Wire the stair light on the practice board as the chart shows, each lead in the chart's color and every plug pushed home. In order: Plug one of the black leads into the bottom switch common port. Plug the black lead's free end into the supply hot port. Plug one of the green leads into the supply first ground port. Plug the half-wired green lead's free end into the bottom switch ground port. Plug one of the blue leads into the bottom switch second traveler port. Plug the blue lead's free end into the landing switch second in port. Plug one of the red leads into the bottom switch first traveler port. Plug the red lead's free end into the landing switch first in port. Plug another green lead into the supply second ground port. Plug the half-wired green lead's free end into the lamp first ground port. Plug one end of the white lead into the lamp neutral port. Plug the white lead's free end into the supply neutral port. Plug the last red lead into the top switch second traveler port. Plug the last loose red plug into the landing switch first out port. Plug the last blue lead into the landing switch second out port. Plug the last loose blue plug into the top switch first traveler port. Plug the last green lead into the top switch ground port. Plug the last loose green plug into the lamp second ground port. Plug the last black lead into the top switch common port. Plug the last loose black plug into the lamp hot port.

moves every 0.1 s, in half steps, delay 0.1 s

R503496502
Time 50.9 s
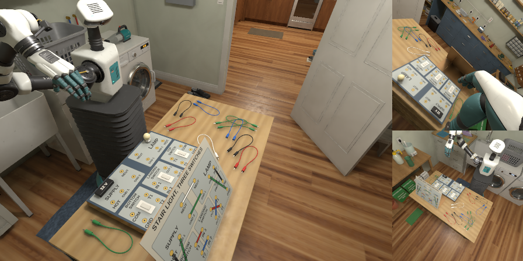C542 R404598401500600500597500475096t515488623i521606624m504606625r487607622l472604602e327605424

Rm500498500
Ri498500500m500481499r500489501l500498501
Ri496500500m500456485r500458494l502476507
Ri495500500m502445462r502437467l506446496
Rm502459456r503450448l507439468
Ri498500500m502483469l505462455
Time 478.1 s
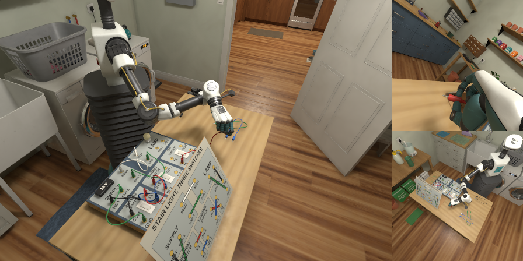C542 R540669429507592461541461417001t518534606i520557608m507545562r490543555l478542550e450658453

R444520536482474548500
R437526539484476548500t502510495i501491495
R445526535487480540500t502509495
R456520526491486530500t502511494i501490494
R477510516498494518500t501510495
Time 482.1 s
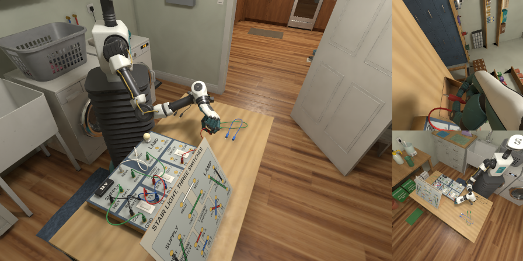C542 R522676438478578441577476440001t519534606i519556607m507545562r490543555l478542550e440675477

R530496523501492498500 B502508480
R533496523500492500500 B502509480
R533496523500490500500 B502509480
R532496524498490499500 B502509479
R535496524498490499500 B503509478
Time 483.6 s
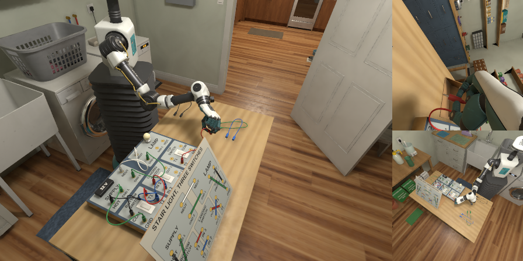C542 R522677438479578442577477441001t519534606i519556607m507545562r490543555l478542550e443674502

R541494528498490499500 B503511475
R543496529498490499500 B503511475
R540498527500490500500 B503511475
R540496527500488500500 B503511474
R538496529500488500500 B503510475
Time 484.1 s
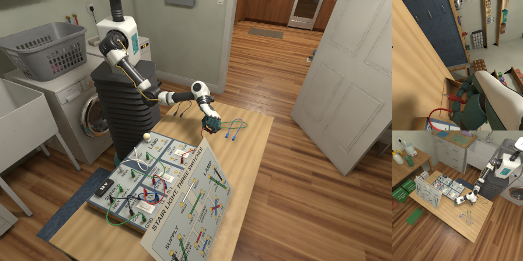C542 R522676439479578441577477441001t519534606i519556607m507545562r490543555l478542550e445671509

R541496528501490498500 B503510475
R541496528501490498500 B503511474
R541496528498490499500 B503511474
R540496530498490499500 B503510475
R541496528500488500500 B502510475
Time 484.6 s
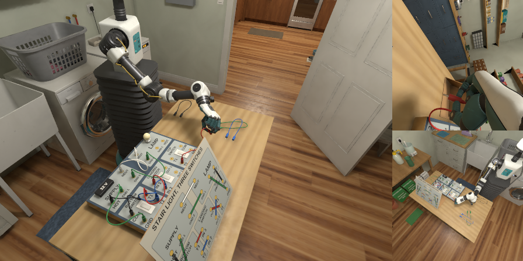C542 R522677439479578441577476441001t519534606i519556607m507545562r490543555l478542550e446668515

R540496527500488500500 B502511475
R538494529500490500500 B503511475
R540494527500490500500 B503510476
R541496525500490500500 B503510476
R538496526499490497500 B503510477
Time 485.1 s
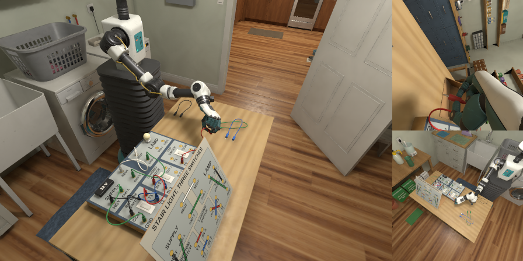C542 R523676439479578442577477441001t519534606i519556607m507545562r490543555l478542550e448664520

R537496528499490497500 B503510477
R537496528500490500500 B502510477
R536496525500492500500 B502509477
R534496525500492500500 B502509478
R535496524500490500500 B503509478
